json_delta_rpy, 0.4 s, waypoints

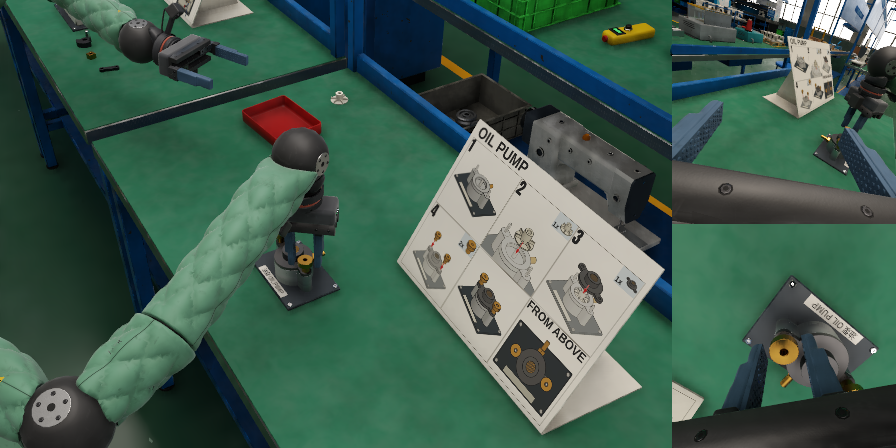R 831 -408 77, 0 0 -100, -87 49 0, 34. L 814 6 230, 65 -76 -7, -76 -65 5, 110. Camera 535 -1366 966, 27 73 -63, 93 -35 -1

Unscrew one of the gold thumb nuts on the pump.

{"right": {"position": {"x": 0.5, "y": 0.3, "z": 0.0}, "grip": 0.00}, "left": {"position": {"x": 0.3, "y": 0.2, "z": -0.4}, "rotation": {"roll": -0.1, "pitch": 0.0, "yaw": 0.0}}}
